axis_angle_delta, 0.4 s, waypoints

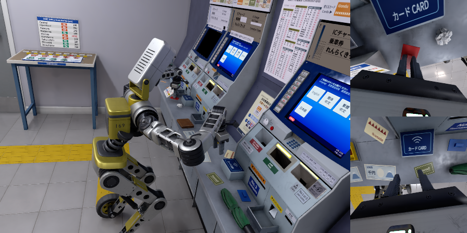R 374 -320 133, 20 0 -98, 0 -100 0, 47. L 488 549 50, 0 -1 -100, -63 -78 1, 11. Base. Camera -252 -1137 778, 37 82 -44, 93 -36 11

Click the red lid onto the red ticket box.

right position: 0.0 0.0 0.0
left position: 0.3 -8.4 2.7; rotation: 0.04 -0.04 1.00 4.6; gripper: 0.8
base: 0.0 0.0 0.0
